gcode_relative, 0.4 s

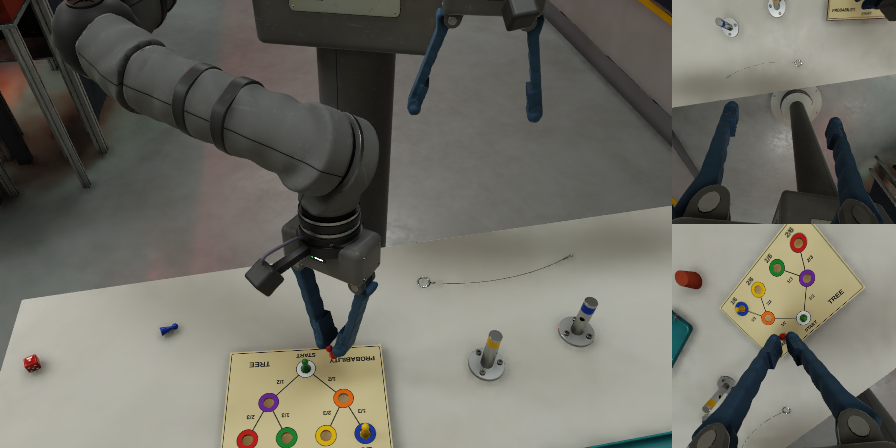R 588 85 72, 18 4 -98, -34 -93 -10, 7. L 358 212 265, 0 0 -100, 6 -100 0, 124. Camera 931 179 634, -68 -17 -72, -21 98 -3

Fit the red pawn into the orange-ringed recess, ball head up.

T1 G91 G1 X21.1 Y13.8 Z-27.4 A-4.4 B-2.4 C2.1 S7.1
